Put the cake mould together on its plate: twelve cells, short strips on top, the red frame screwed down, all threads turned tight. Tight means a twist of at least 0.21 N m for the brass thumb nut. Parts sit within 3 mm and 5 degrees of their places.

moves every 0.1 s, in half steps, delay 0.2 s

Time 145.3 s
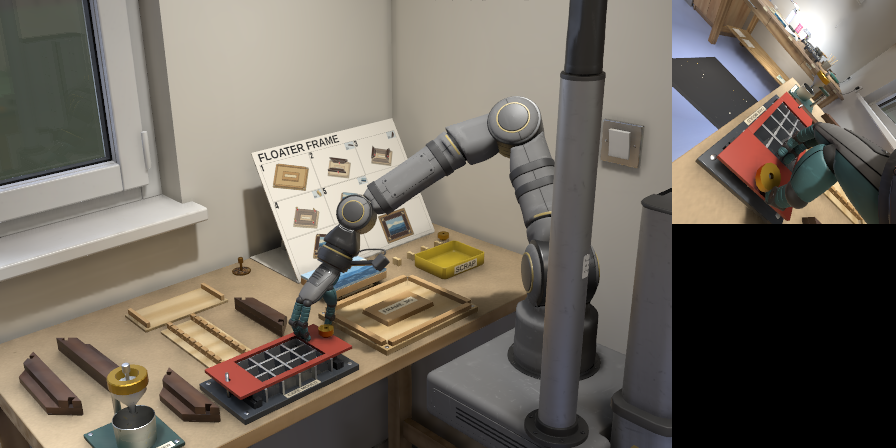C521 R486674563500600500421500438040t507511604i517564605m504563605e574591586

R501500496t507504500
Rt504506500
Rt503507500
Rt501508499
Rt501509499
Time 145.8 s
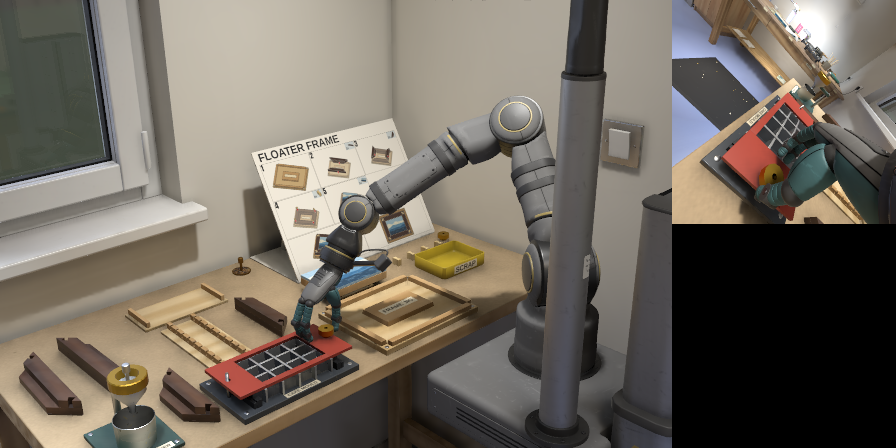C521 R487674563500600500421500439042t516509605i517564605m504563605e575591585

R500498492t500510499
R501498484t500511499
R497498474t500511499
R490498470t500512499
R479498471t499513499
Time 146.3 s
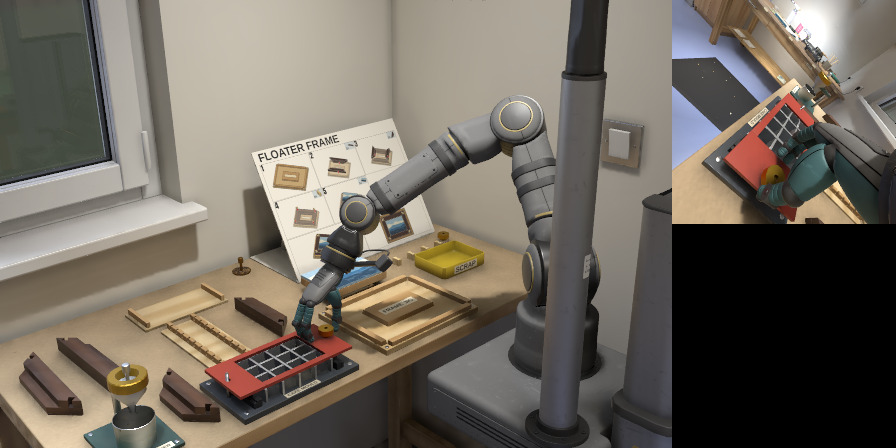C521 R487674562500600500421500439041t515510605i517564605m504563605e575590585

R470500476t497515498
R463500491t495514498
R459500504t493510498
R463500520t493504499
R472500531t498495501
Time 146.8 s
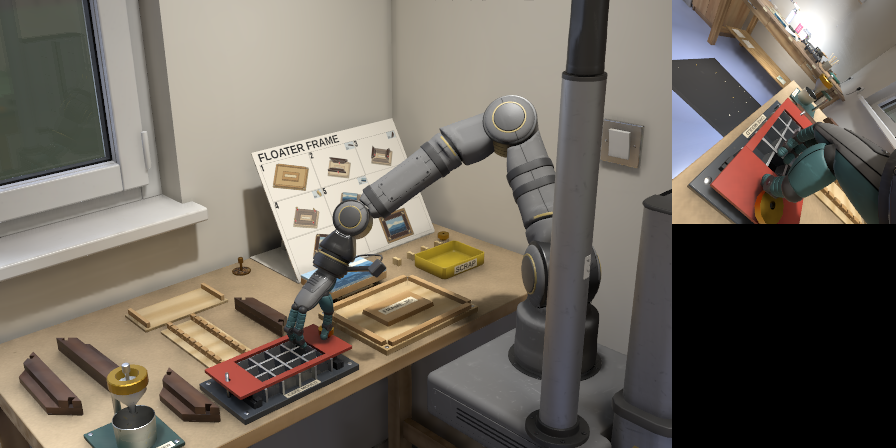C521 R483674558500600500421500439028t516523603i517564605m504563605e571590584

R490500533t500491502
R515498527
R533498516t501495501
R539498510
R537500503
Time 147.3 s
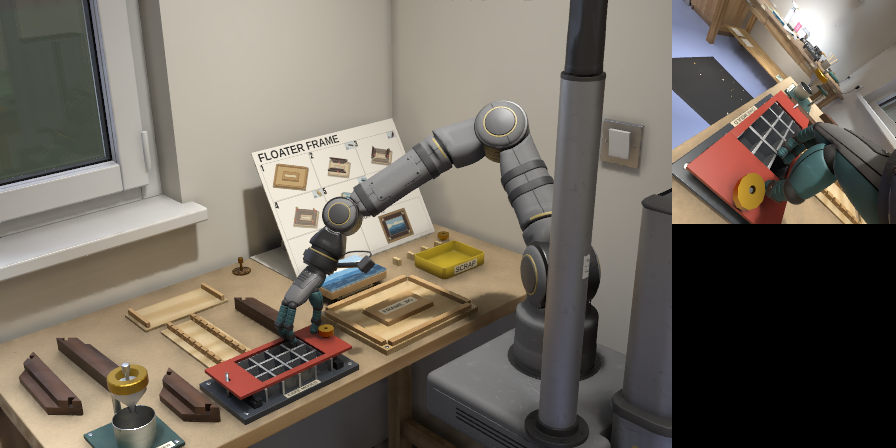C521 R480674562500600500421500439034t512517605i517564605m504563605e568592585

R535500496t504495500
R529500488t507493501
R523500478t510494501
R511500470t513498501
R497500468t513503500
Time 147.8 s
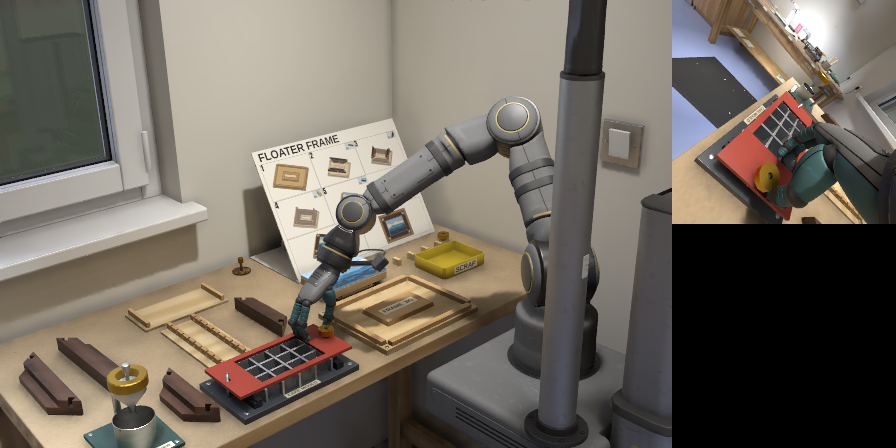C521 R486674563500600500421500438039t505512604i517564605m504563605e574591586

R484500470t510507500
R471500477t505510499
R464500489t501511499
R460498503t499510499
R463498518t497508500
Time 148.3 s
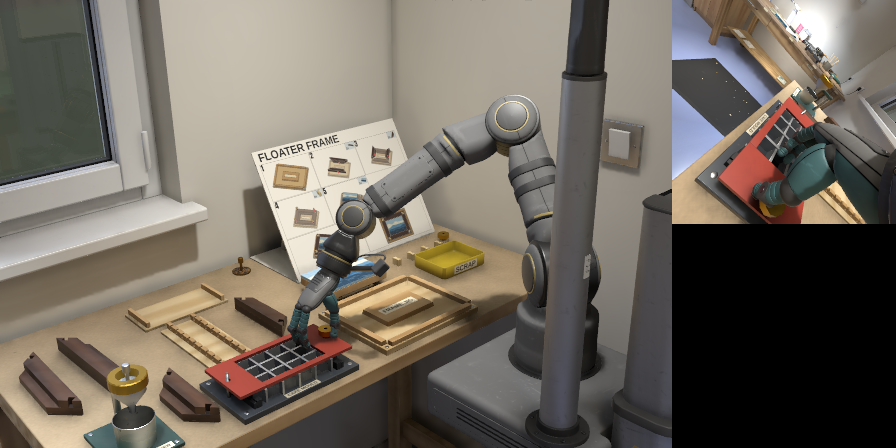C521 R485674558500600500421500439041t521510604i517564605m504563605e572590584

R469500533t495505500
R489500536t493502501
R513500527t492500500
R532500518t493497500
R539500508t497496500
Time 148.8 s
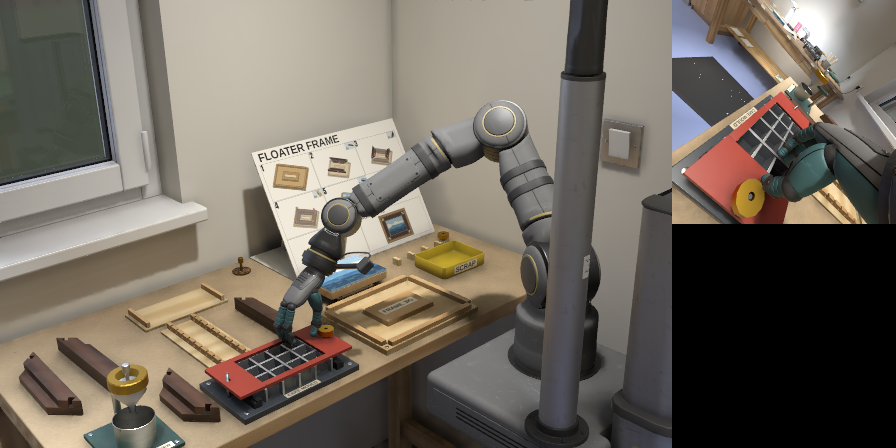C521 R479674562500600500421500439031t517520604i517564605m504563605e568592585

R539500503t500493501
R534500498t503491502
R527500493t506489502
R519500491t510491501
Rt512495501
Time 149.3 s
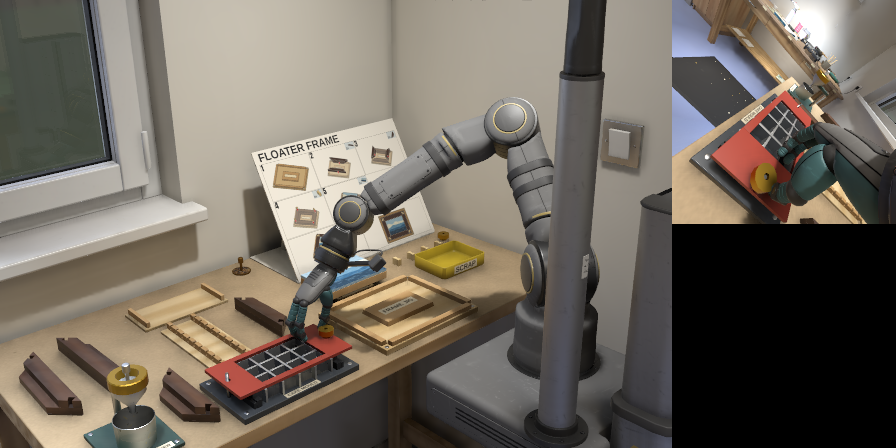C521 R485674564500600500421500439034t505517604i517564605m504563605e573591586

Rt511500500
Rt508504500
Rt505506500
Rt503507500
Rt502508500
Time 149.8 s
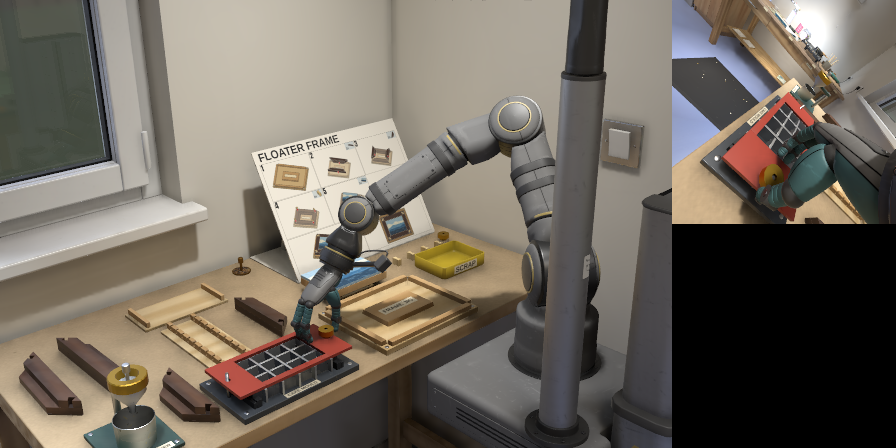C521 R487674563500600500421500439043t515508605i517564605m504563605e574591585

Rt501509500
Rt501510499
R499496498t500511499
R499486498t500511499
R501472502500502500500t500512499
R509452519500510500500t500513499e531484488
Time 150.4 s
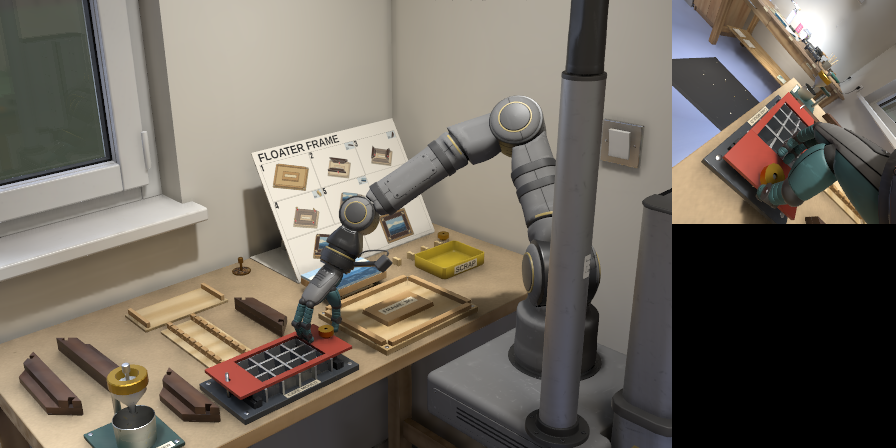C521 R487674563500600500421500439041t515510605i517564605m504563605e575591585

R520438544500518500500t499513498
R541444581501532498500t499510498
R560460614501544498500t498497500
R571478638501554496500t499493501
R578490651501560496500t499493501
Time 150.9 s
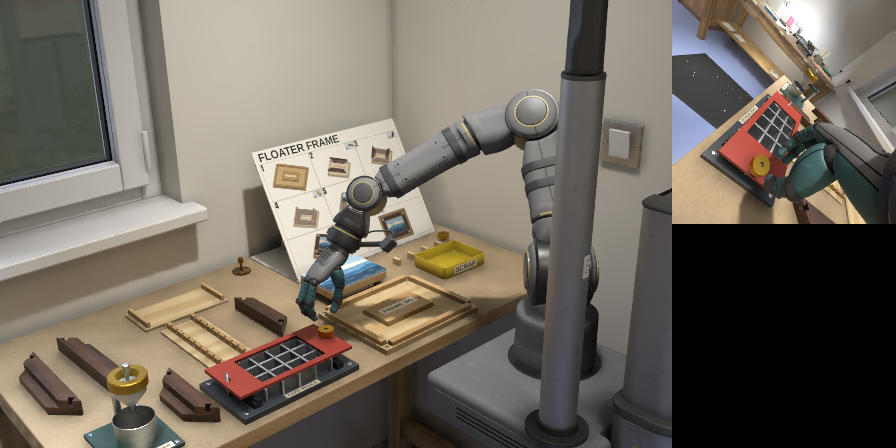C521 R490666570500600500415501447028t514523603i517564605m504563605e581588583

R579496655499562496500
R580498658499562496500
R580500658501562496500
R582500658501562496500
R582500658501562496500
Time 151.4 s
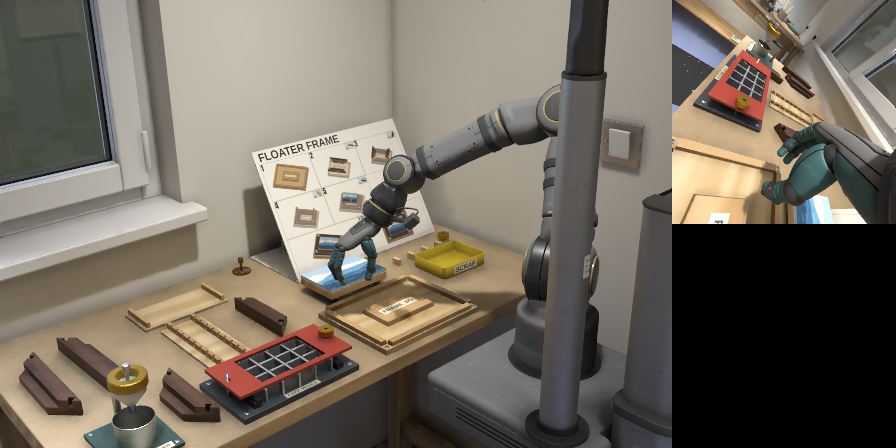C521 R505664598503600499401503483035t513516604i517564605m504563605e594584578

R582500658501562496500
R580500659501562496500
R580498658501562496500
R580498658499562496500
R580498658499562496500
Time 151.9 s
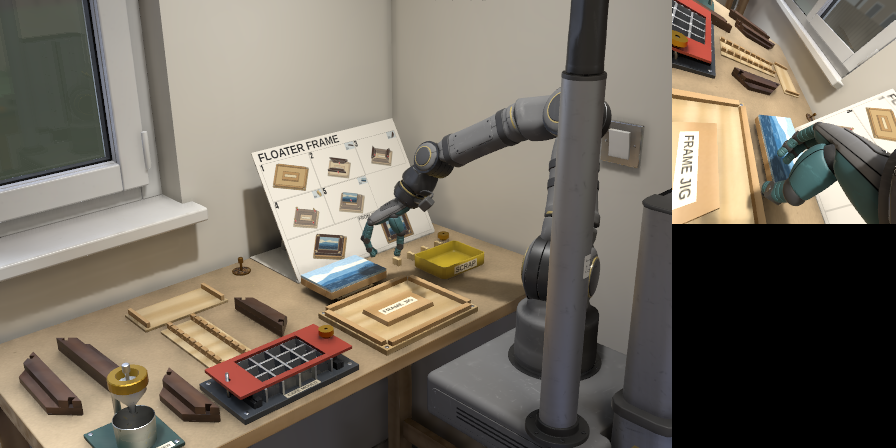C521 R520664628504600498403505524035t513515604i517564605m504563605e597584577

R580500658499564496500
R580500658499564496500
R580500659499562496500
R580500659499562496500
R578502659499562496500
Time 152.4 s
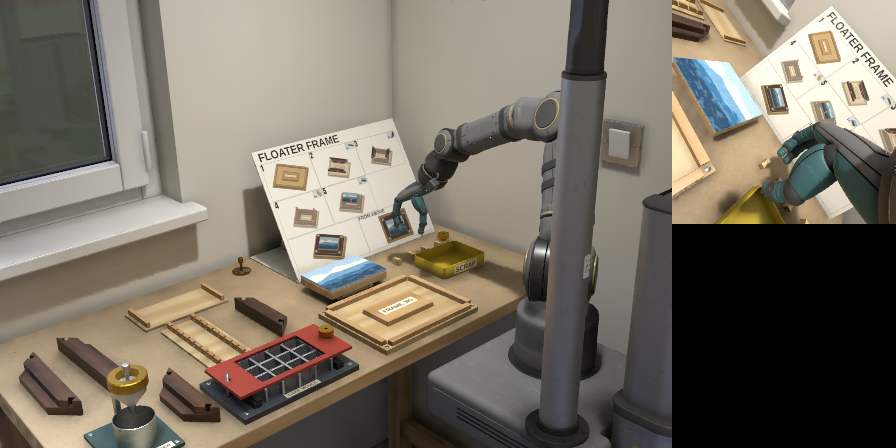C521 R536664658505600494421508561035t513515604i517564605m504563605e594588583

R579504655499562496500
R572520643501558498500
R564540628501550498500
R546560597501538498500
R532574568501526498500
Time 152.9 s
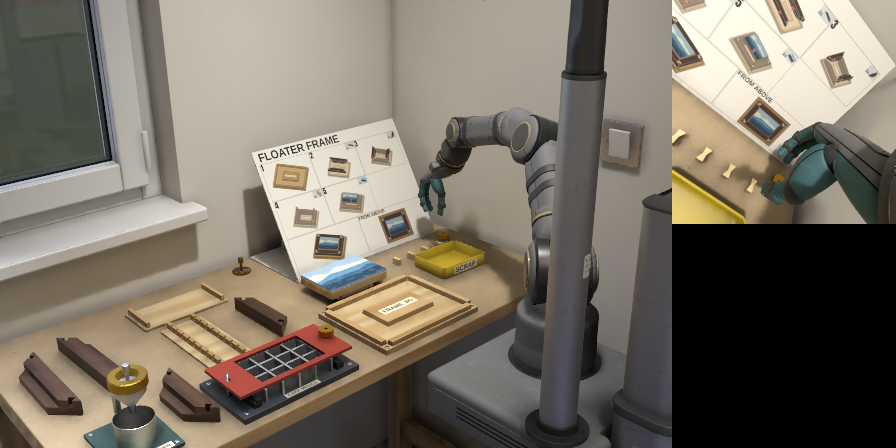C521 R551665688504599491452510587035t513515604i517564605m504563605e587601595

R516570536501516498500
R507558517
R500536506
hold
hold
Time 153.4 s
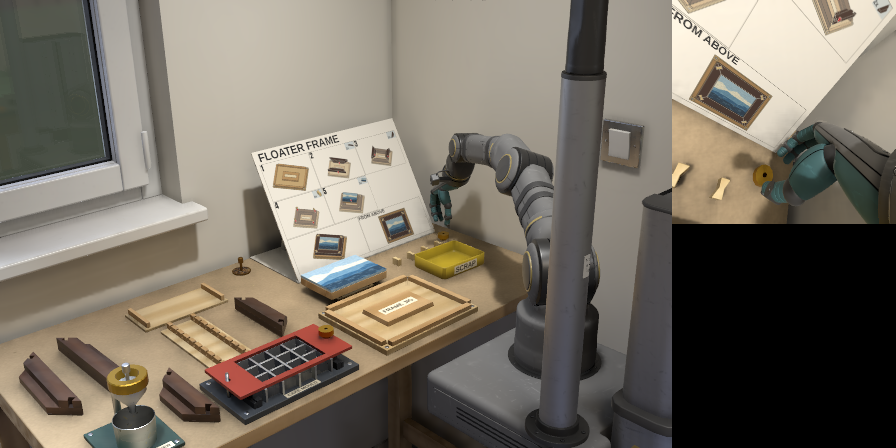C521 R556677699504599490466511593035t513515604i517564605m504563605e582618604

R500502500
hold
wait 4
R501498498
hold
hold
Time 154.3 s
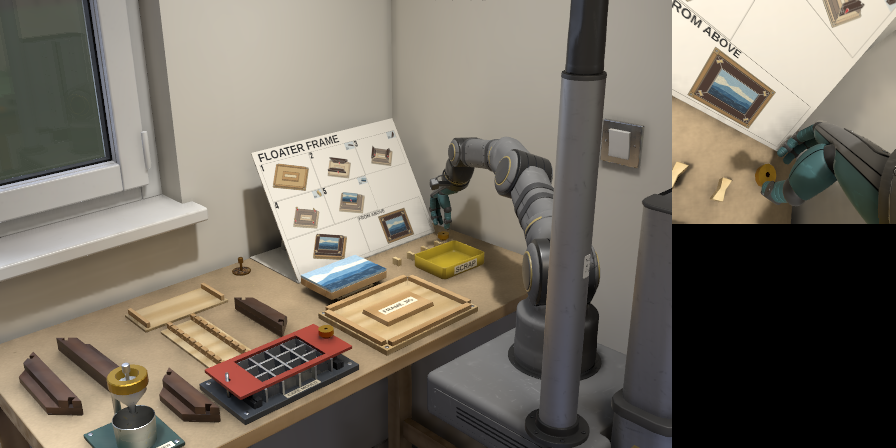C521 R556678699504599490466510593035t513515604i517564605m504563605e582619604

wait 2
R500508500
R500516500
R500528500
R500532500
R500530500
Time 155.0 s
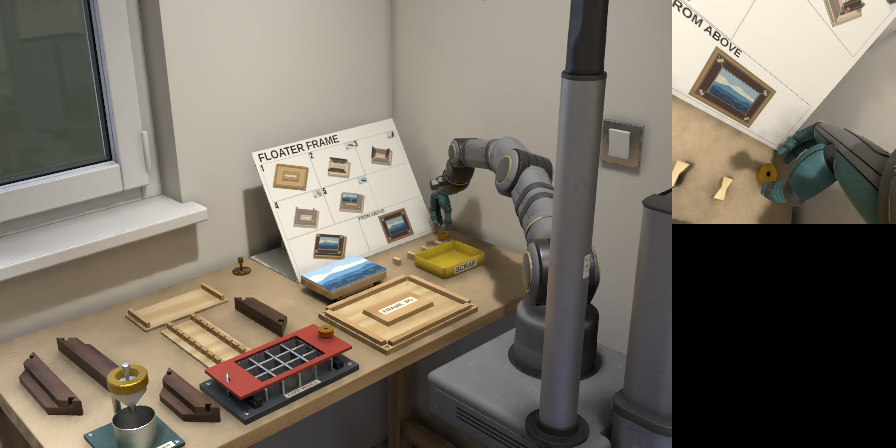C521 R556679699504599490466511593035t513515604i517564605m504563605e582619604

R500526500
hold
hold
R500502500
Rt500503500i500497500m500497500
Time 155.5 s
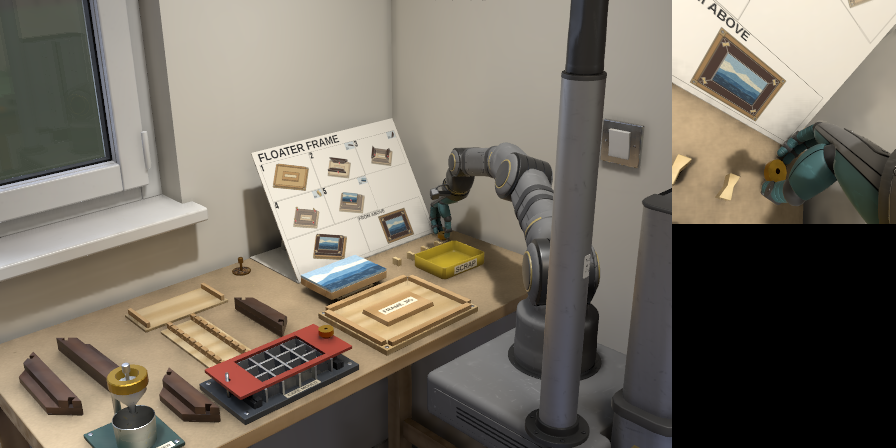C521 R556684699504599490466511593035t513515604i517564605m504563605e582621604

Rt500505500i500495500m500495500
Rt500505500i500495500m500495500
Rt500504500i500495500m500495500
Rt500504500i500495500m500495500
Rt500499500i500495500m500494500
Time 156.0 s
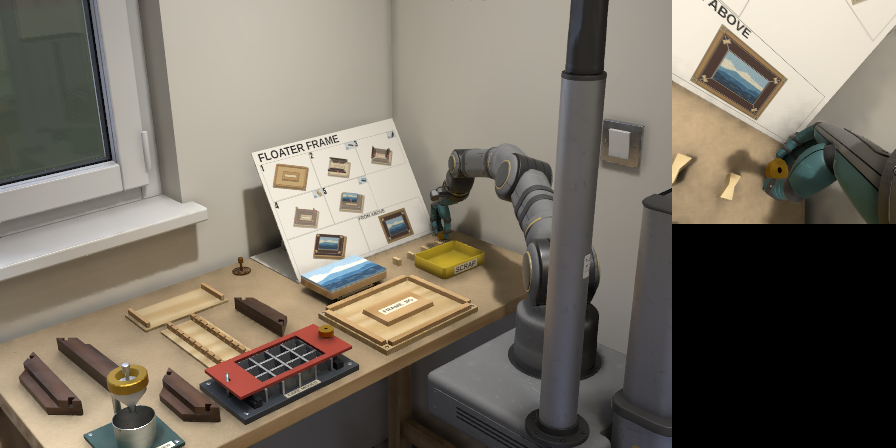C521 R557685699504599490466511593026t513520604i517559605m504558606e582621604

Ri500495500m500500499
Rt500506499i500497499m500498499
Rt501514497i500496498m500498498
Rt501516496i500495498m500496498
Rt501511498m500496499
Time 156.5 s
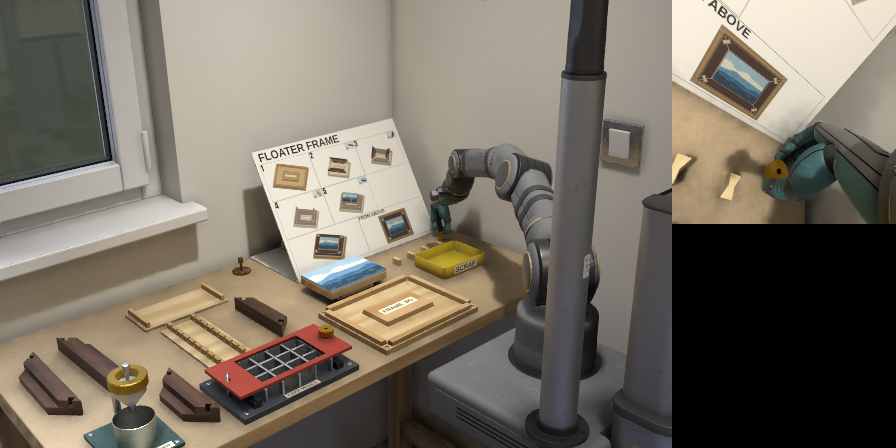C521 R557685699504599490466510593023t513519605i517554606m504555605e582621604

Rm500495499
hold
hold
R500488500
R500476500
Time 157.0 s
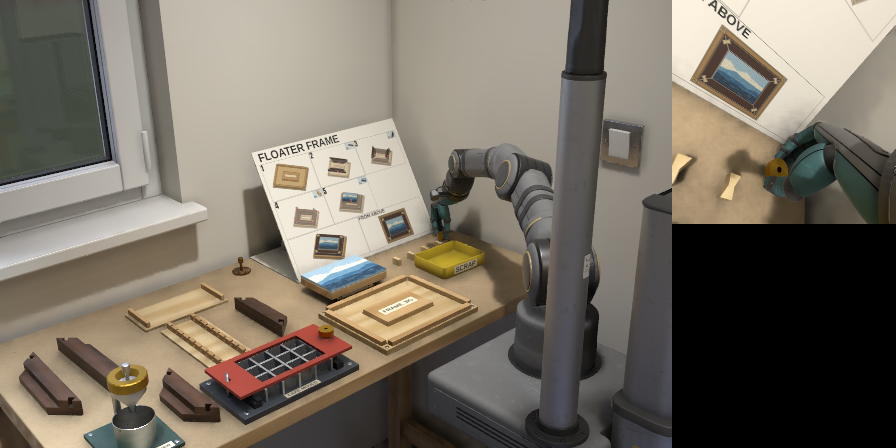C521 R557685699504599490466510593021t513522605i518556605m503555605e582621604

R500448500
R500426500
R500408500
R501402498t500512497i500493498
R501416498t501513496i500492498m500495498
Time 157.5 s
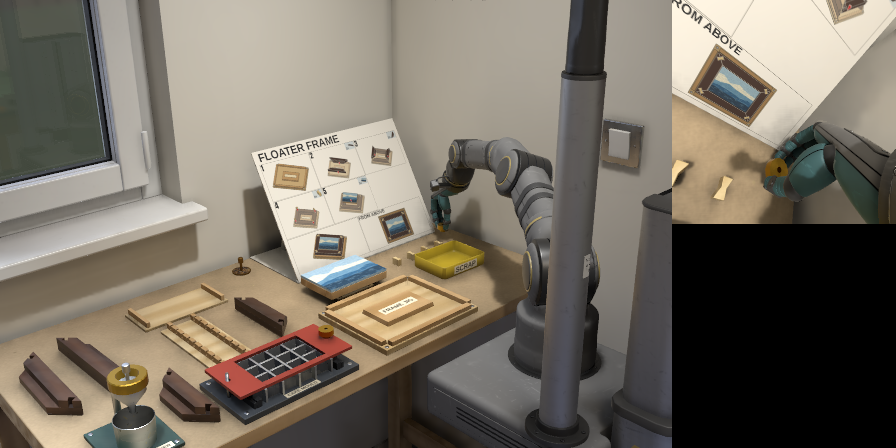C521 R557677699504599490466510593021t513522605i518556605m503555605e582619604

R501436498t501515496i499491498m500494498
R500462500
Rt501514496i499490497
hold
hold
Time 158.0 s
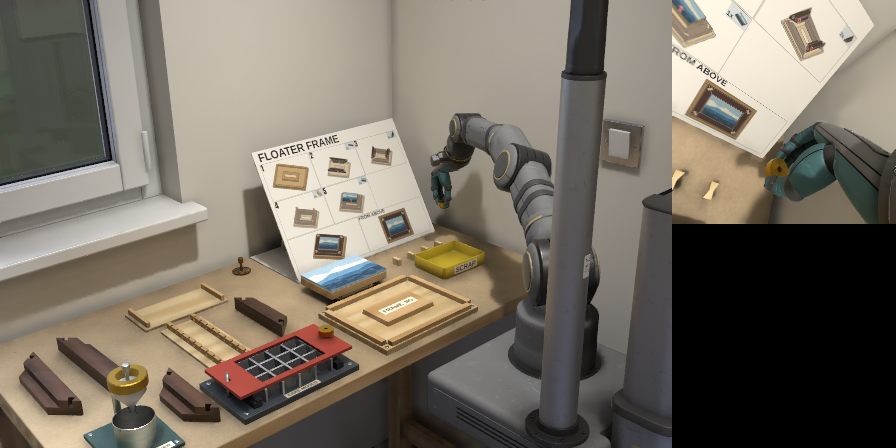C521 R557664699504599490466510593020t513522604i517556606m503555605e581616603

hold
B500501500
B499506500
B497517500
B495530500
R495496494 B493542500
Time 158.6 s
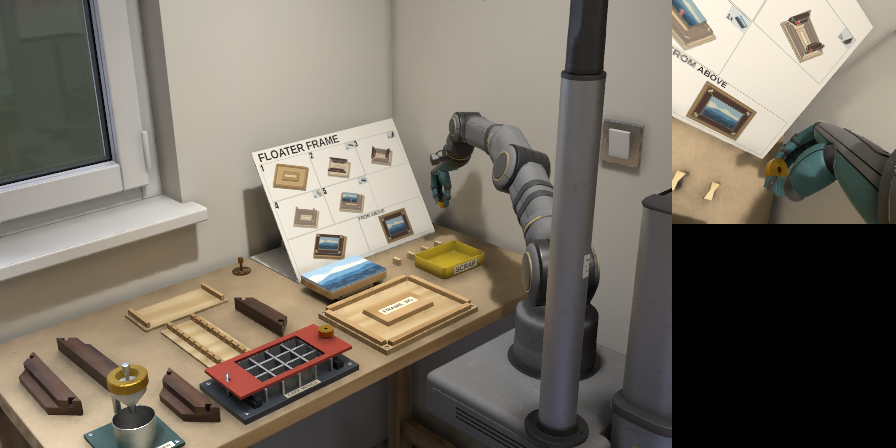C521 R556664698504599490466511593020t513522604i517555605m503555605e580616602

B492552500
Rt500512497i500492498m501495498 B490560501
Rt500509497i500494498m501496498 B489566501
B488569500
B489570500
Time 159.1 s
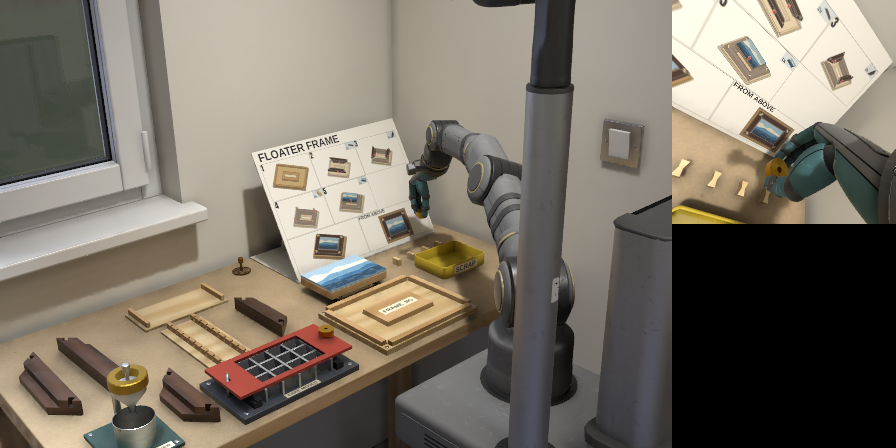C521 R540664679504599490466511593020t513522604i517555605m504555605e566616586

Rt500511498m500496499 B489568500
B490563501
B491556500
B492547500
B494537500
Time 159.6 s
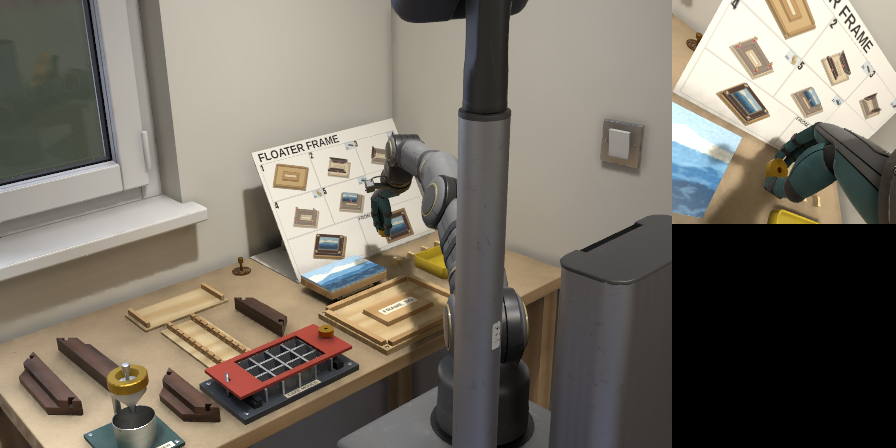C521 R517664653504599490465510593021t512521604i518555605m504555605e544616560

B496524500
B498511500
hold
hold
hold
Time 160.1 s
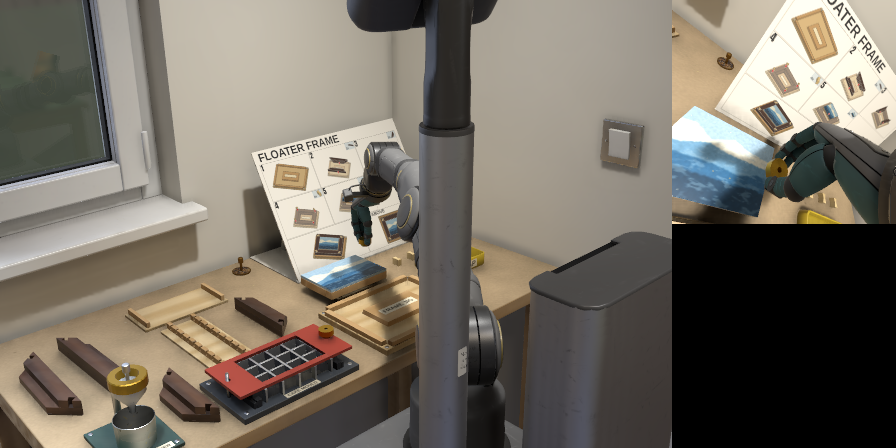C521 R509664643504599490465510593021t512522604i518555605m504555605e533616547

hold
R496498493500494500500
R492496485500484500500t502510498m500495498
R483494468500468500500
R474492448500452500500
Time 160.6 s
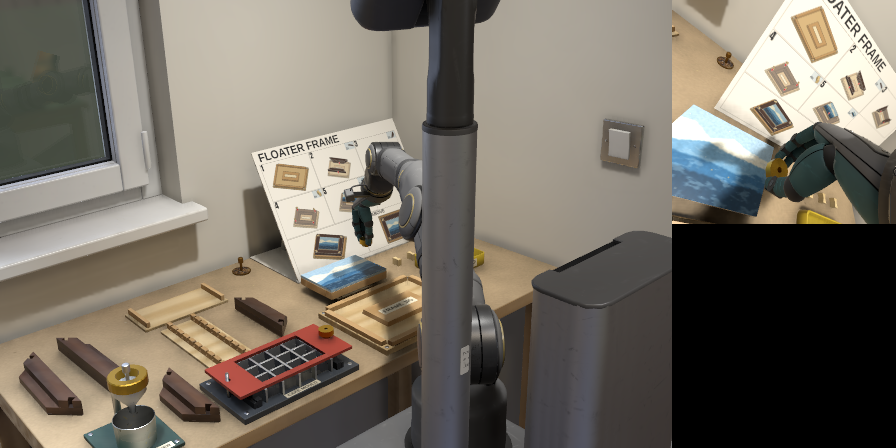C521 R509664643504599490464511593021t512522604i518555605m504555605e534616547

R460492423500430500500
R450492403500410500500t500512497i500493498
R438494385500392500500t500514496i500492498
R433496375500380500500t501515496i500491498m500494498
R429498368499374502500
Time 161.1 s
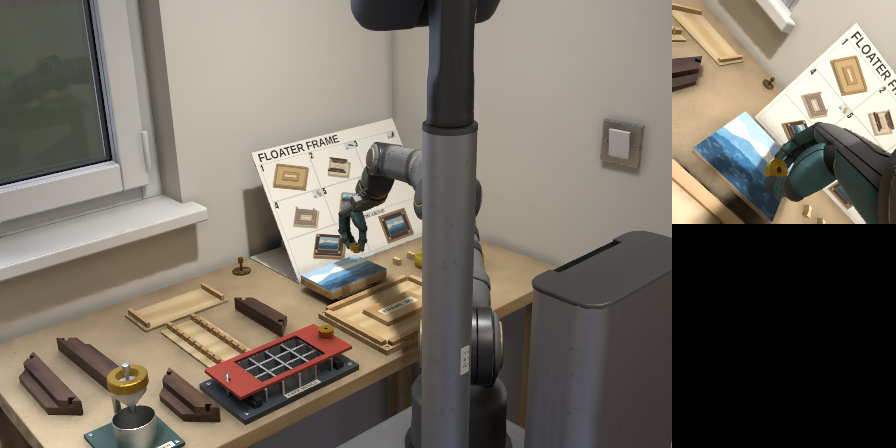C521 R503663631508599493432511572021t513521604i518555605m503555605e540607543

R428498364499372502500
R428496364498370501500i499491497
R429498362498370499500
R430498364498370499500e485510508
R430500364498370499500
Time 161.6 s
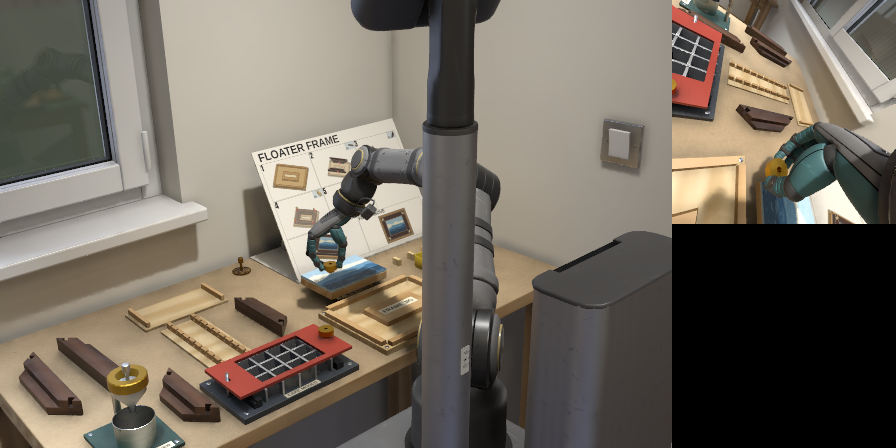C521 R489662606511599501401511499020t513522604i518555605m503554605e545602540

R430498364498370501500
R430498364498370501500
R430498364498370499500
R432500365498370499500
R432500365498370499500
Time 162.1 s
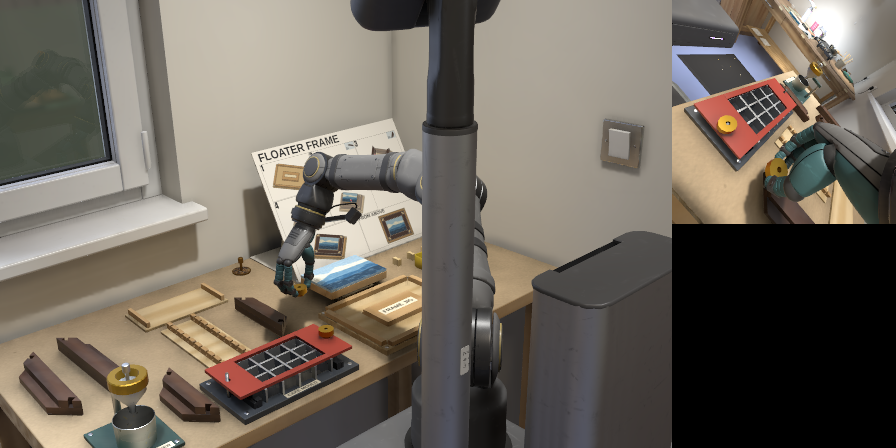C521 R476662581506599509435511425020t513522604i518555605m503554605e541603541

R432500365498372499500
R432498365498372499500t500513497i499492498m501495498
R432498367500372500500t501515496i499491498
R436502372500378500500
R440506382500386500500e415514478
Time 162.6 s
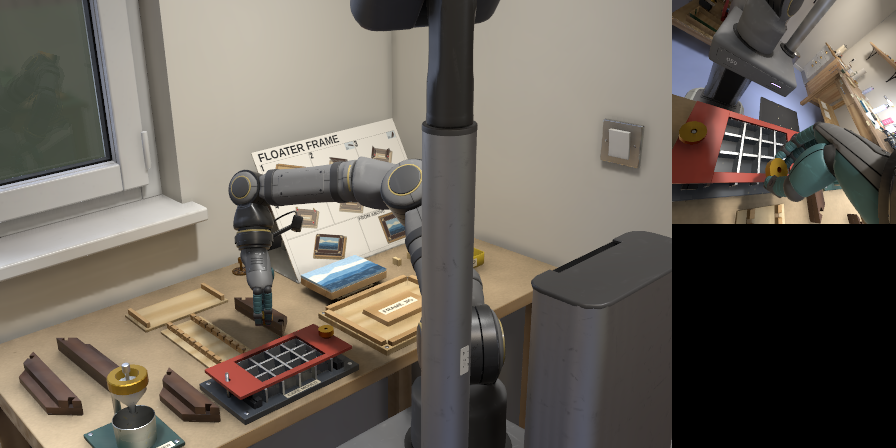C521 R462662555498599510515510402020t513522604i517555605m503554605e527604541

R450514397500402500500i500491497
R456520416500420500500
R471526443500444500500
R481528465500466500500
R493522483500482500500
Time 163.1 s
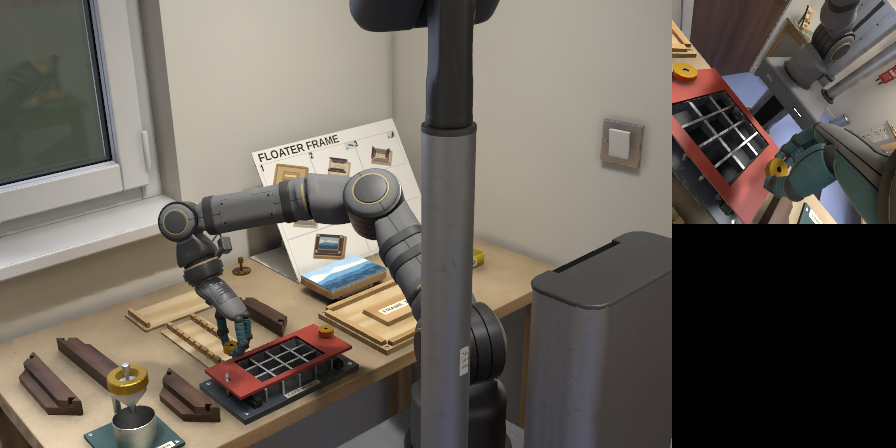C521 R452664536492599507571511430020t513522604i517555605m504554605e512606537

R498514493t500510497i500494498m500496498
hold
hold
hold
hold
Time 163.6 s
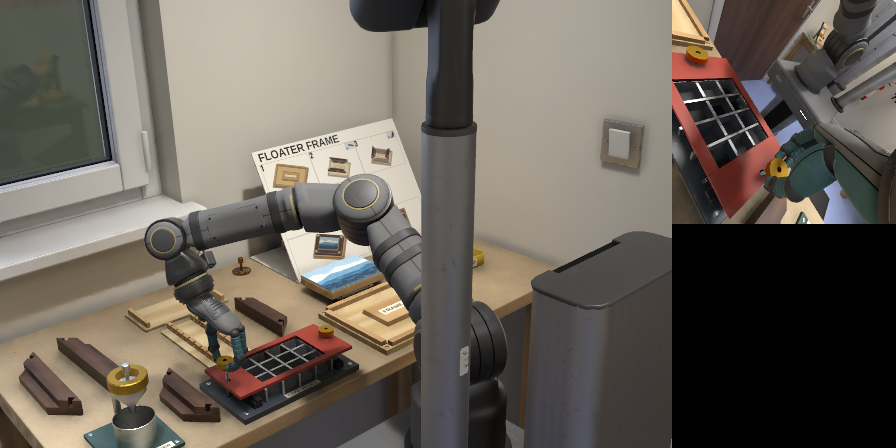C521 R450668531492599506581511443021t513521604i518555605m503554605e508607536

hold
hold
R501498502
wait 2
R503504503497500497500
R503508505495500496500
R503512505
R503514503497500497500
R504516501
R502518501
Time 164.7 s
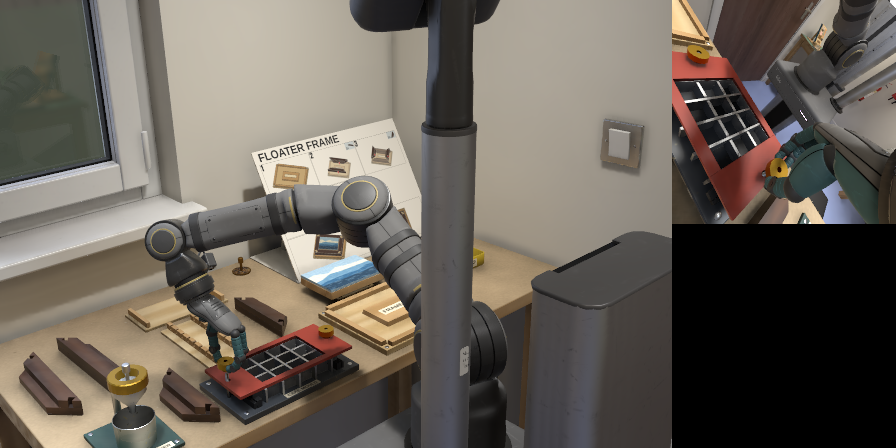C521 R450669532493600505581508442021t513521604i518555605m503554605e507609536

R502516501
R500516500t501512498
Rt501513497i499493498
Rt502514497
hold
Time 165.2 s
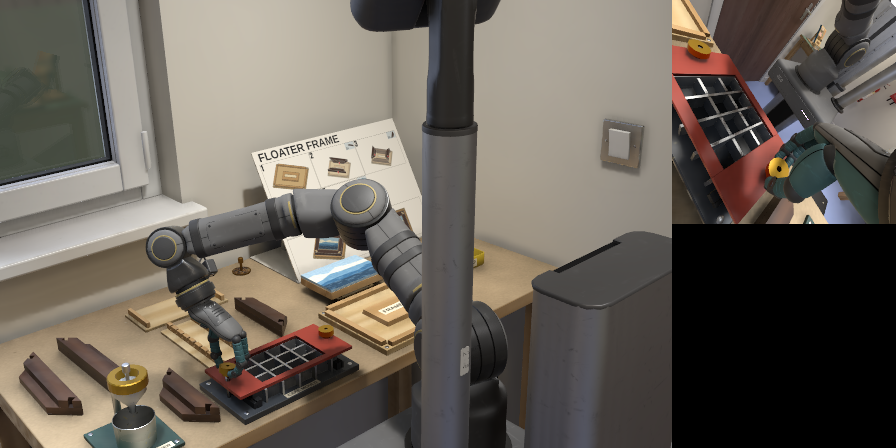C521 R450672531494600504581507442020t512521604i518555605m503554604e507610537

R501500502t502515496i499492498m501495499
hold
Ri500491498
R503500503500504500500
R503500503500520500500
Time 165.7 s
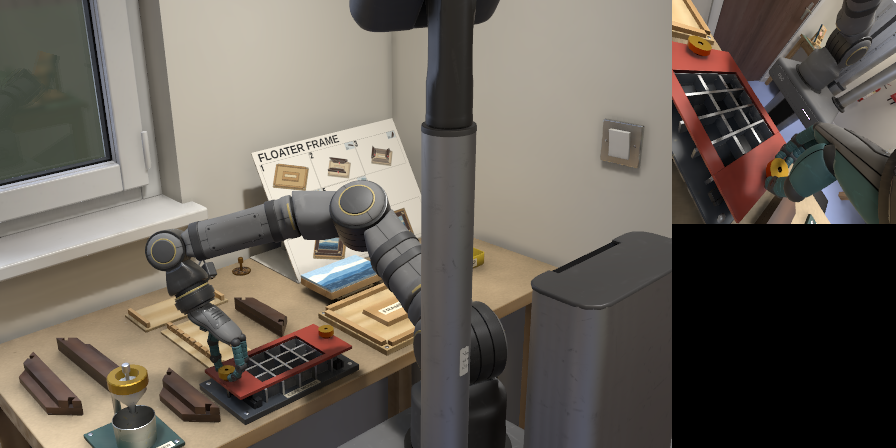C521 R450673531494600504581507442020t512522604i517555605m504555605e507610537

R504500501500542500500
R504500501500574500500
R502500499500600500500
R502500499500620500500
R501500496500630500500e579468515
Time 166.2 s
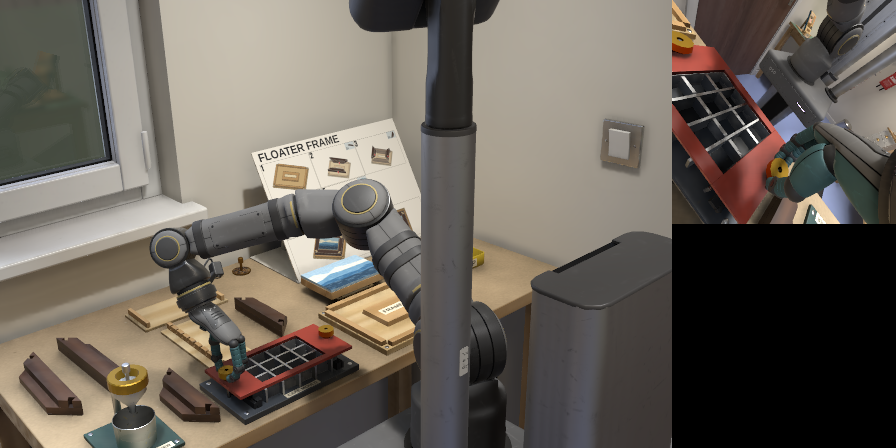C521 R450673531494600505571508430020t511522604i518555605m504555605e509610537

R501500498498634501500t505515496
R499498498498634501500
R499498498498634501500
R499498498498634499500
R499500498498634499500
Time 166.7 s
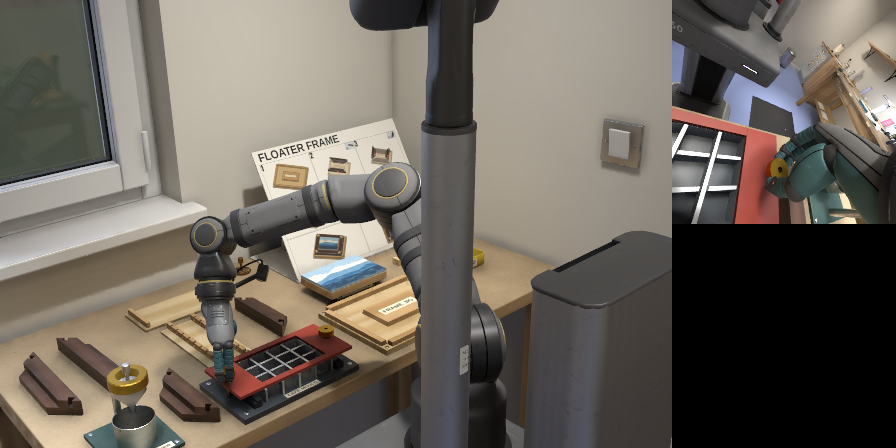C521 R450673531499600508498508400020t512522604i518555605m504555605e522604540

R499500498498632499500t503512497i499494498m500496498
R499500498499616502500t501504499i500498499m500499499
R498500499499594502500t500499500i500501500m500501500
R499498502495560509500t500499500i500501500m500501500
R501496504492532514500t501499500i500502500m500502500
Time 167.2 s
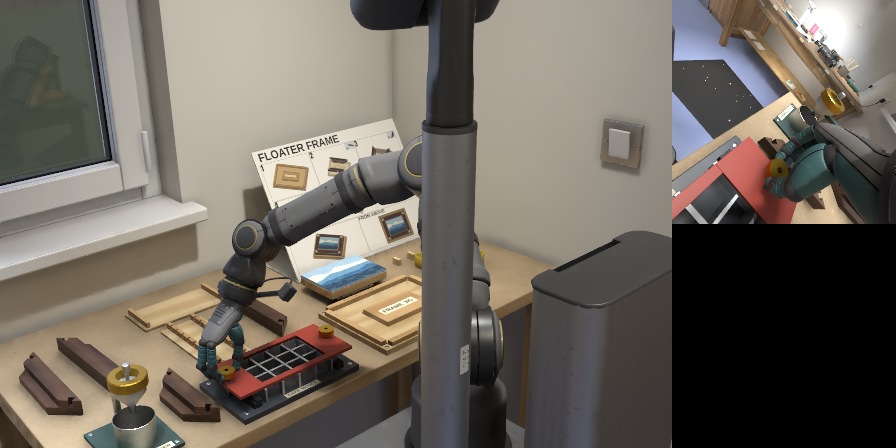C521 R450673530506600505423508436021t512521604i517555605m504555605e534590531

R501496504492514514500t501499500i500503500m500503500
Rt501496500i500507500m500507500
Rt501495500
Rt501497500
Ri500502500m500502500
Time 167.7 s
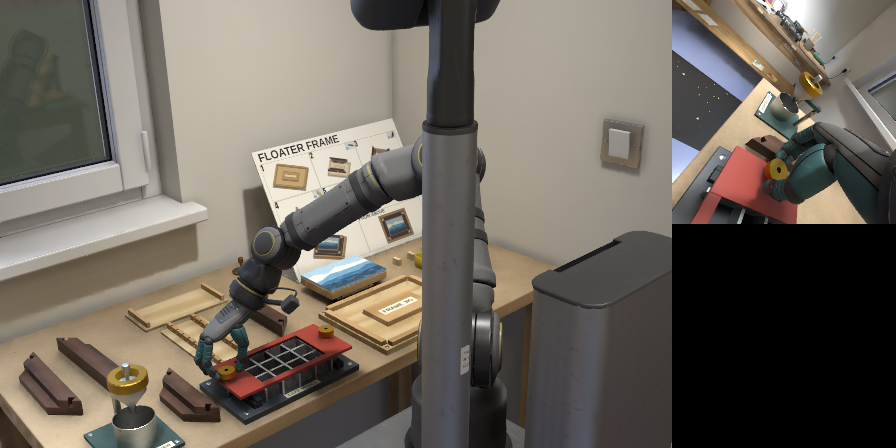C521 R450673531500600501409501458029t512518604i518559605m504559605e538587527

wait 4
R500500500
hold
hold
R489502497
R480504492
R478504483
R484502478t500501500
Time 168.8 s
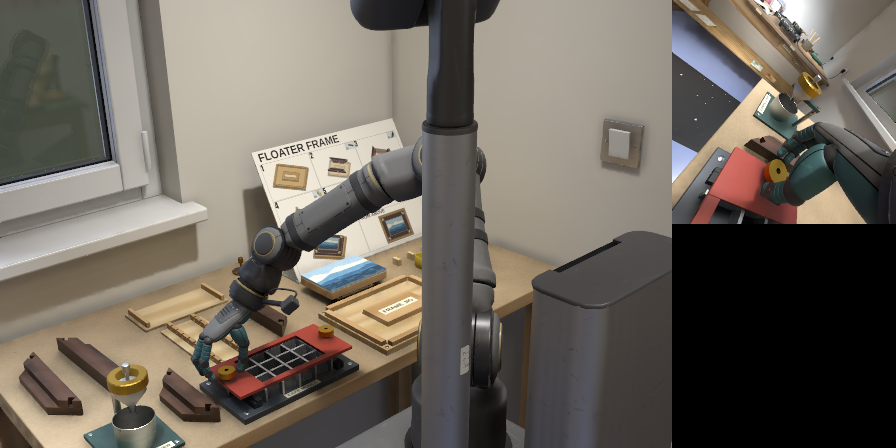C521 R449673530500600500409500458036t513514604i518563605m504564605e538587528

R485500475t500505500
R480500475t500508500
R470500481t501511499
R464500489t500514499
R459500504t498516499
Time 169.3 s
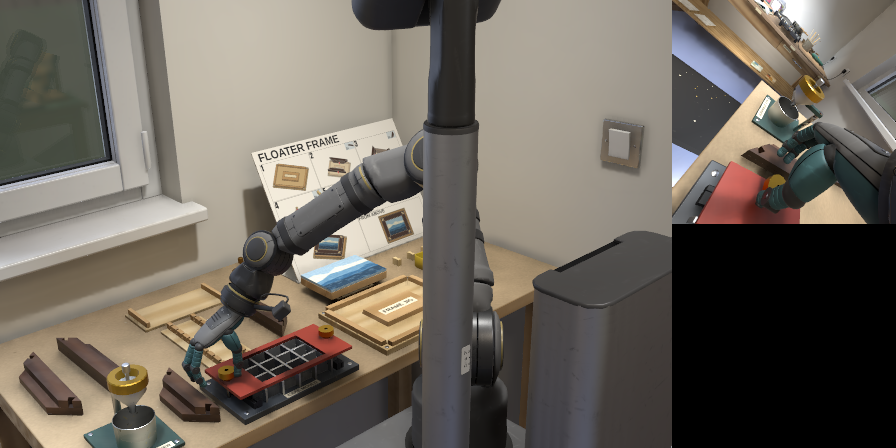C521 R446673526500600500409500459046t514505605i518563605m504564605e535587527

R461500519t494515498
R470500537t492511498
R483500541t493504499
R507500531t498496501
R526498516t501493501
